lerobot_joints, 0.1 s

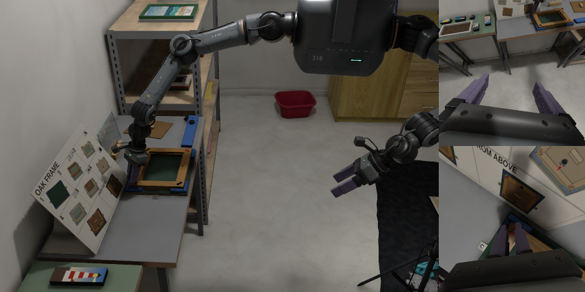R joints 25 78 -67 60 -31 2 -67, 346 -749 50, 24 -19 -95, -61 -79 0, 17. L joints 77 40 -92 96 -38 13 -136, 522 17 271, 6 -74 -67, -97 11 -22, 94. Torso joints 607. Base. Camera 1530 -115 1061, -81 -19 -56, -21 98 -2
{"right_j1.pos": 25.3, "right_j2.pos": 78.1, "right_j3.pos": -67.3, "right_j4.pos": 60.5, "right_j5.pos": -31.4, "right_j6.pos": 2.1, "right_j7.pos": -67.3, "right_grip.pos": 18, "left_j1.pos": 76.6, "left_j2.pos": 39.7, "left_j3.pos": -92.3, "left_j4.pos": 95.9, "left_j5.pos": -38.5, "left_j6.pos": 13.4, "left_j7.pos": -136.0, "left_grip.pos": 100, "t1.pos": 607.2, "forward.pos": 0.0, "left.pos": 0.0, "turn_left.pos": 0.0}

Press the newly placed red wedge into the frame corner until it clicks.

{"right_j1.pos": 25.5, "right_j2.pos": 78.1, "right_j3.pos": -67.2, "right_j4.pos": 60.3, "right_j5.pos": -31.8, "right_j6.pos": 2.1, "right_j7.pos": -67.4, "right_grip.pos": 0, "left_j1.pos": 76.6, "left_j2.pos": 39.7, "left_j3.pos": -92.3, "left_j4.pos": 95.9, "left_j5.pos": -38.5, "left_j6.pos": 13.4, "left_j7.pos": -136.0, "left_grip.pos": 100, "t1.pos": 607.2, "forward.pos": 0.1, "left.pos": 0.0, "turn_left.pos": 0.0}
